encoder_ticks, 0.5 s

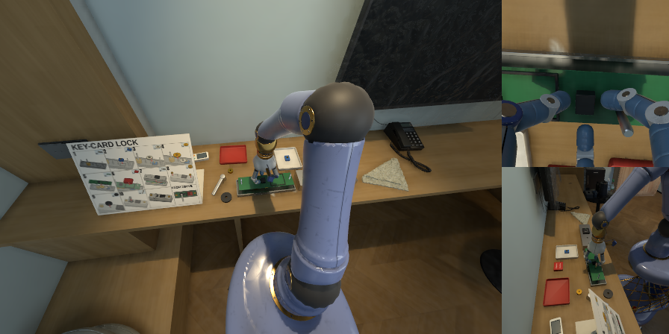R joints 5 22 11 118 -7 41 -52, 456 34 71, 1 -1 -100, 45 89 -1, 35, tips 0 -25 146, 22 13 147, -22 13 146. Torso joints 433. Camera 15 142 701, 62 -8 -78, -12 -99 0
2100,2296,2178,3388,1965,2513,1460,35,0,-25,146,22,13,147,-22,13,146,433

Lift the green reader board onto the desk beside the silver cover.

2096,2311,2174,3392,1960,2493,1466,32,0,-23,146,20,12,147,-20,12,146,433
